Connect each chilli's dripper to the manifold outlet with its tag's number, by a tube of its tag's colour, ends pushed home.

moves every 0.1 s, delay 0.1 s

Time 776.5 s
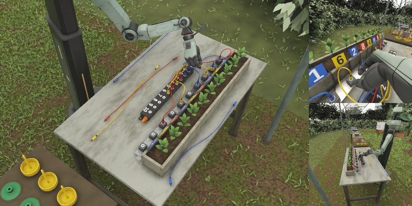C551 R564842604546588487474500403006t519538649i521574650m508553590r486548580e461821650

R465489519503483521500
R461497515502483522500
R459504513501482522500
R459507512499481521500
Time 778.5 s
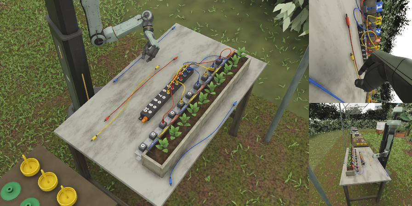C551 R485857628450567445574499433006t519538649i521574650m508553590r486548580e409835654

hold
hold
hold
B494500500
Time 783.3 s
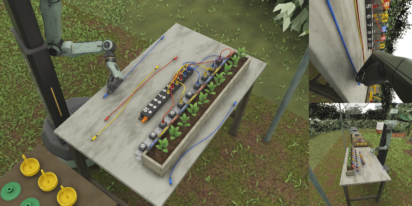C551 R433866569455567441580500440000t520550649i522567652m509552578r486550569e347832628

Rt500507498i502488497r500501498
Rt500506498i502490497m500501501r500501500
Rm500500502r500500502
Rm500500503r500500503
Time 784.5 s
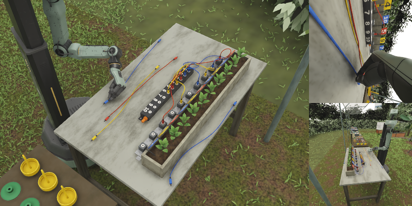C551 R435866552444564447570501428000t521549649i523566651m508553580r486550572e362834628

R483500465497509502500t500510497i501486496m500500497r500501497
R480501467497508501500t500512496i502486495m500501497
R480501468498506501500t501513496i503485495r500501498
R480501471499503501500m500501498
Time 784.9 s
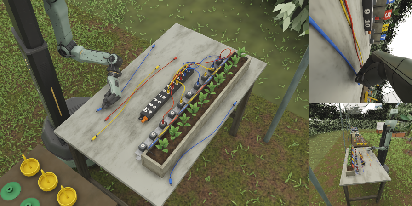C551 R425866535436561453560500420000t521548649i523562650m508554577r486551569e366835627

R482502474t500515496r500501499
R485503480499500500500
R489505485i501487496r500500499
R493504491t499512496i501489496m500499501r500499500
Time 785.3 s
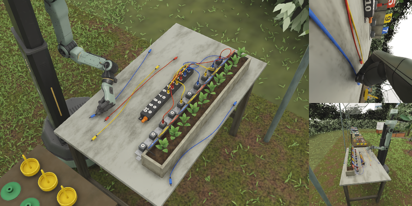C551 R420867527436561453559500420000t521549650i523563651m509554576r486552568e366835627

R497502496t499502498i500498499m500499506r500498505
Rt499491499i499507499m499499507r500497509
Rt499488500i498514501m499498510r500500509
Rt500488500i499511499m500499509r500499507
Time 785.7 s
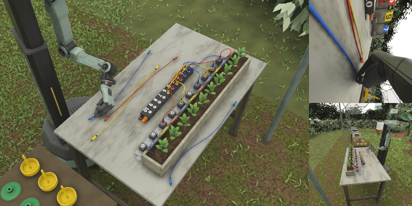C551 R419868526436561452560500420000t519544649i521569650m508553583r486549576e366835628

Rt500493500i499509499r500499504
Rt501498500
Ri499500500
R500497500t500501500i500498501
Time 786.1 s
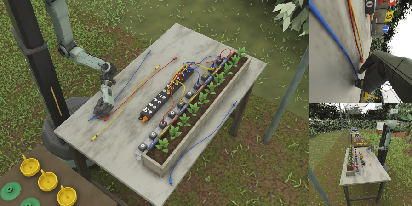C551 R419868526436561452560500420009t520537649i521578650m508552590r486548579e366835628

R500491500i500497501
R500484500
R500478500
R500481500
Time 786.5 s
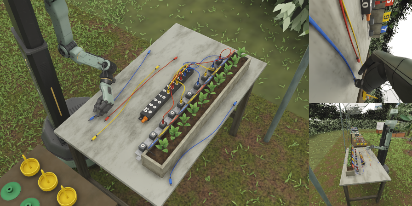C551 R419861526436561452560500420007t519538649i521575651m508552590r486548579e367835627

R500491500
hold
R500500500
hold
R499500499
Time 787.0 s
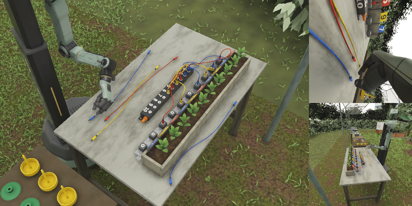C551 R419859526436561452560500420007t519538649i521575651m508552590r486548579e367835627

R497500498 B503500500
R494500496 B507500500
R492500495 B510500500
R491500494 B512500500
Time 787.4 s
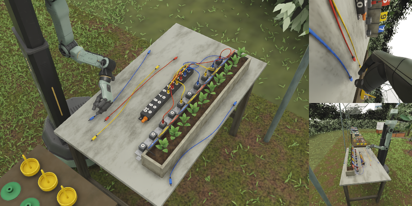C551 R418859526436561452560500420007t519538649i521575651m508552590r486548579e368835629

R490500493 B513500500
R489500493 B513500500
R490500494 B511500500
R493500495 B509500500
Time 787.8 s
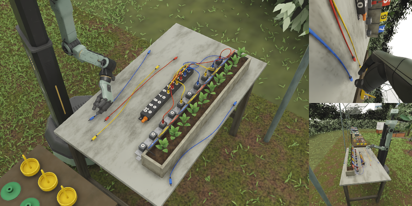C551 R419859526436561452560500420007t519538649i521575651m508552590r486548579e372835633

R495499497 B506500500
R497499498
R499500499
hold
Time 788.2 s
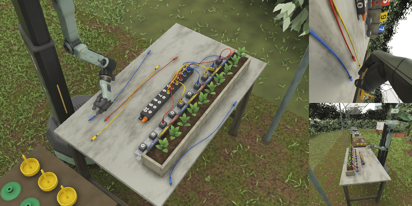C551 R418859526436561452560500420007t519538649i521575651m508552590r486548579e373835635

hold
hold
R507494516499489501500t500498500i500502500
R514488532499477502500
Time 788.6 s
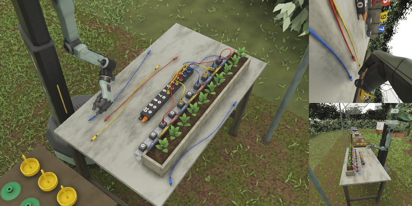C551 R420858529439560448565500424007t519538649i521575651m508552590r486548579e370834637

R516491541498472501500
R517496545498469501500
R518500546498468501500
R518501544498469500500
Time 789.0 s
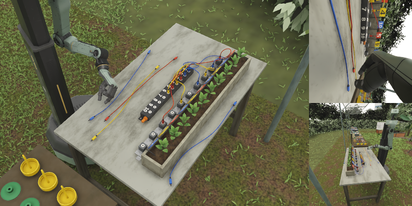C551 R429855547468557424592500460009t519536649i521577651m508552590r486548579e351830651

R515501539499472500500
R513500534499475500500
R512500530499478499500
R511501526500481499500
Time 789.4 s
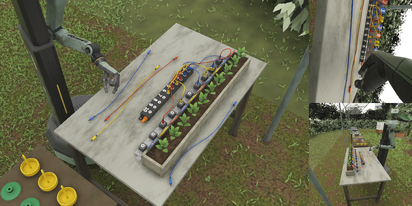C551 R437855562498555416600500498009t519536649i521577651m508552590r486548579e339823660

R509500522500483500500
R509500521499484499500
R509501521500485499500
R509501520500485500500
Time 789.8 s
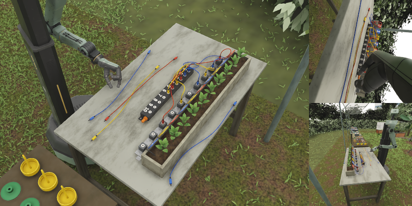C551 R442855571519554418598499522009t519536649i521577651m508552590r486548579e337820666

R509500520500484500500
R509500520500484499500
R509500520500484499500
R511501524500481499500
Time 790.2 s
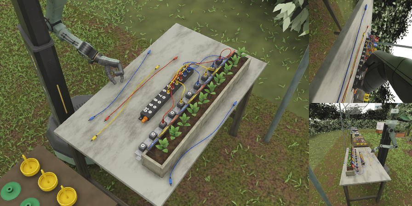C551 R447855582540553425588499547009t519536649i521577651m508552590r486548579e339819671

R515501529500476499500
R517500533500472499500
R519499537500469498500
R520499539500467498500
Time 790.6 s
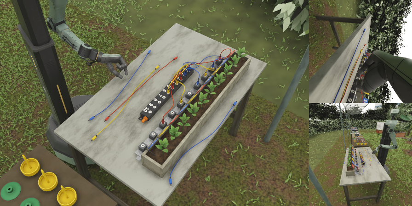C551 R456855598568551448561499579009t519536649i521577651m508552590r486548579e345822670

R521500538500467499500
R522500537501467499500
R522500537501467499500
R523500538501467499500
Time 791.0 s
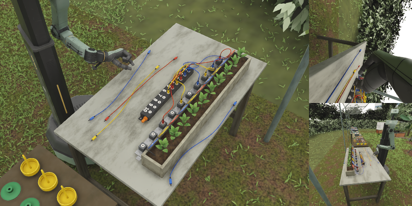C551 R464855614585550480523499597009t519536649i521577651m508552590r486548579e352829657

R524500538501466500500
R524500537501466500500
R525500537501467500500
R526500538501467500500
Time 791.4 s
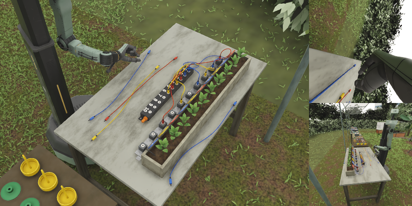C551 R475855633584549523474498597009t519536649i521577651m508552590r486548579e367834638

R526500538501467500500
R525501537501469500500
R523503534501474501500
R519507528501481501500
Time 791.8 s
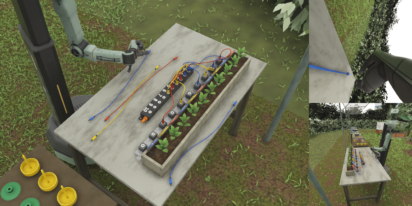C551 R486856652564549560433498574009t519536649i521577651m508552590r486548579e390834626

R512514519500490500500
R505515510
R501508504
hold
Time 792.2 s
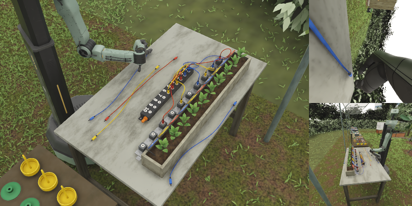C551 R489861656560548563429498570009t519536649i521577651m508552590r486548579e396833625

hold
R500505500500500501500
R500511500
R500512499499500501500
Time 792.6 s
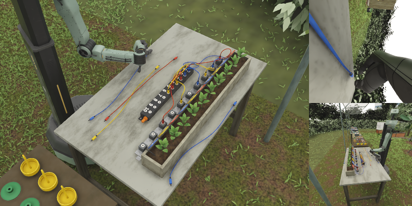C551 R489863656560549563429497570009t519536649i521577651m508552590r486548579e396833625

R500511499
R500510500
R501509500
R505505498
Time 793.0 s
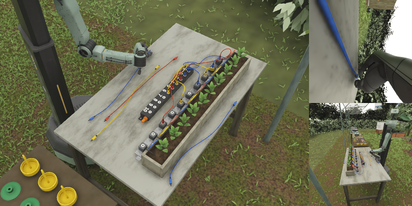C551 R489868656560550563429497570009t519536649i521577651m508552590r486548579e396833625

R509501496
R509500495
R508500495t500502500i500498500
R508500495
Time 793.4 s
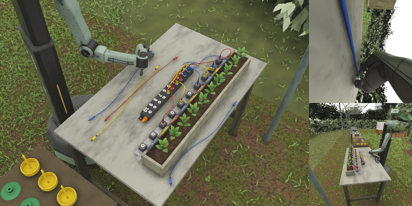C551 R493868654560550563429497570008t519537649i521576651m508552590r486548579e401832624

R508500494
R509500493
R510499493
R506500495
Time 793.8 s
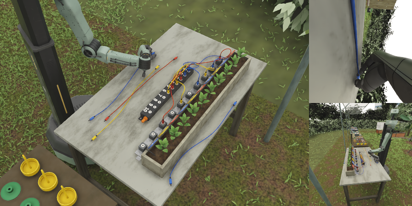C551 R497868651560550563429497570007t519538649i521575651m508552590r486548579e405830622

hold
hold
hold
hold
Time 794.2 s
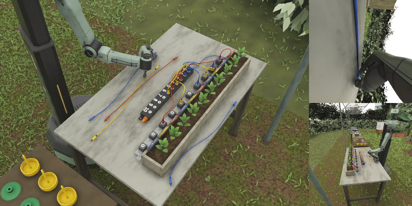C551 R497868651560550563429497570007t519538649i521575651m508552590r486548579e405830622

hold
R500501502500498500500
R500502503500497500500t500501500i500497500
R500503502i500497499
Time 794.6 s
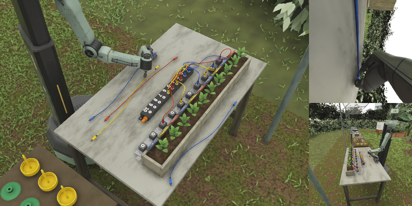C551 R497869651558550564427497568006t519538649i521574651m508552590r486548579e407830621

R500505500500499501500t501505499i501493498m500500498r500501499
R500505500t501509498i501490497m500499496r500500496
Rt502510498i502489497
Ri502488497m500500496r500500496
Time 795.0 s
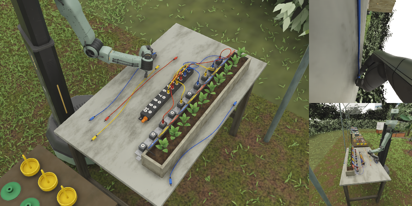C551 R497869652557549565426496568000t519544648i521573650m508552586r486548576e407829621

Rm500500496r500500497
R500503499t501505499m500500496r500500497
R500502499t501506498i502488496m500500496r500501497
R501499499m500500496r500501497
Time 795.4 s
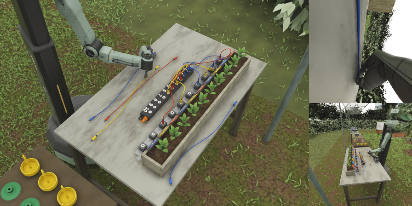C551 R497869652557550565426496568000t519545648i521572650m508552582r486549573e407829621

R501495499m500500496r500501497
R500489500t501506498i501491498m500500496r500501497
R500485501t501504499i501495499m500501498
R500483501t501503499i501497499m500502500r500501500
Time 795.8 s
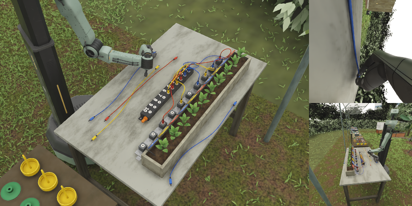C551 R497863651557550564427497568000t519543648i522570650m509552577r486550569e407830621

R500483500m500501502
R500490500i500496499r500500502
R500497500m500500502
hold
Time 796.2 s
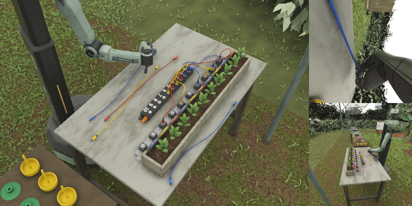C551 R497860651557551565427497568000t520543648i521571650m509553579r486550571e407830621

hold
R499493487500501500500r500500501
R497486475500505500500t501504499i501495499
R495484474499516500500r500500499
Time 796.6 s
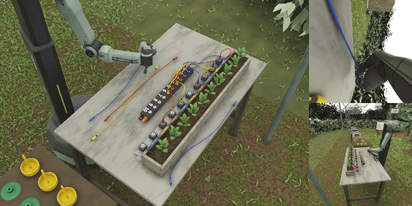C551 R496857646560550563429497570000t520543648i521570650m509553580r486550571e406830620

R494486479499527500500t500506499i501494498m500500499
R494487483499531500500t500507498i501493497m500500498r500501498
R495487485499532501500t500509497i501492497m500500497r500501498
R497488484500533502500t501510497i501491497r500501498
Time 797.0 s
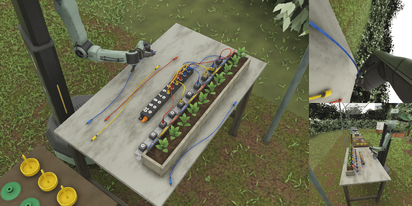C551 R495851636580553530466498594000t519543648i522570650m509554578r486551569e387834626

R498488483500533502500t502511497i502489497m500500498
R498489482499533503500
R498490483499532504500i502488496r500500499
R500491483500531504500
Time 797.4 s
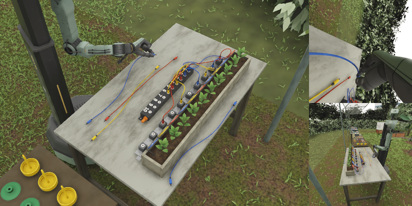C551 R494846626581557489515498599000t520544648i522570650m509554576r486551568e371835634

R501492482501530504500
R502493482502528504500
R502494483502527505500
R502495483503526505500
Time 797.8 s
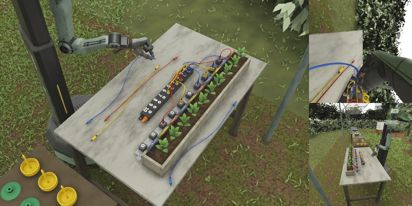C551 R494843616562565455560498580000t520543648i522569650m509554576r486551567e365834634

R503495482504526505500
R504496481504527505500
R504497478506529506500
R505498476508530506500
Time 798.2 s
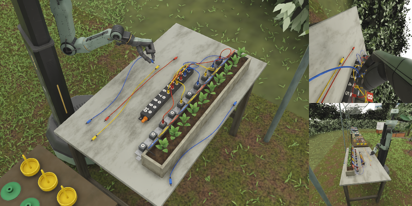C551 R494841606534574441588498548000t520543648i522569650m509554576r486551567e372835632

R505498475509530505500
R504499474510530504500
R504499473512530503500
R504498473513530502500
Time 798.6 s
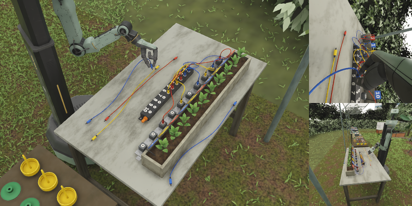C551 R494841595507583445599498510000t520543648i522569650m509554576r486551567e387834630

R503498472513530501500
R502499471513529499500
R501499471514529497500
R501499471514529495500
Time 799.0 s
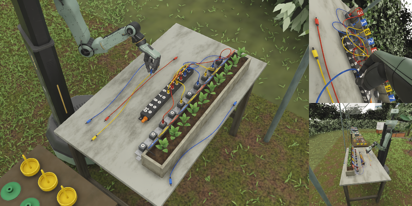C551 R494841582487594470591499460000t520543648i522569650m509554576r486551567e400832626

R501499471514528493500
R501499471514527492500t501510497i501491497
R502500472513527490500t501508497i501493498
R503500472511527488500t501510497i501491497
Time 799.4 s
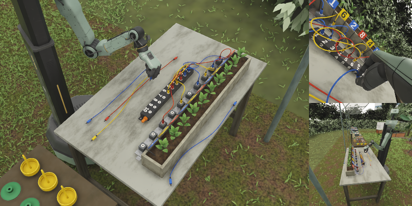C551 R495841572491599493570501429000t519544648i521570650m509554576r486551567e407829620

R505501474510527486500t502511497i502490497
R507501476509526484500t502511496i502489496
R510502479508526483500
R512504481507526482500
